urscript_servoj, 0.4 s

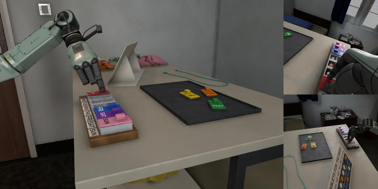R joints -13 -8 132 -43 -108 88, 455 -54 59, 32 1 -95, 4 -100 0, 1, tips 20 43 149, 21 70 150, 8 55 76, -14 51 67. Torso joints 623. Base. Camera 448 -745 230, 20 94 -29, 98 -22 -3
servoj([-0.2336, -0.1313, 2.2996, -0.7435, -1.8915, 1.5302])
rq_move(254)
set_thumb([0.020, 0.043, 0.149])
set_index([0.021, 0.070, 0.150])
set_middle([0.008, 0.055, 0.076])
set_ring([-0.014, 0.051, 0.067])
set_torso([0.623])
set_base([0.000, 0.000, 0.0000])

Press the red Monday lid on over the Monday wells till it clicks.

servoj([-0.2283, -0.1586, 2.2197, -0.7185, -1.8150, 1.5962])
rq_move(255)
set_thumb([0.021, 0.058, 0.143])
set_index([0.023, 0.057, 0.145])
set_middle([0.008, 0.054, 0.076])
set_torso([0.621])
set_base([0.000, 0.000, 0.0002])
